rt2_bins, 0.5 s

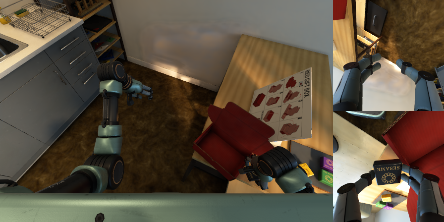R 251 -367 928, 6 -21 -98, 99 17 3, 53, tips 0 -36 146, 12 34 147, -12 34 147. L 575 105 1030, 28 -34 -90, 11 94 -33, 33, tips 0 26 145, 12 -24 147, -12 -25 147. Base. Head 0 57. Camera 121 -2 1606, 54 0 -84, 0 -100 0

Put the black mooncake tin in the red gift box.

0 219 178 134 137 122 209 176 128 128 128 128 128 128 128 128 128 128 128 128 128 128 128 187 128 128 128 128 128 128 128 128 128 128 128 128 128 128
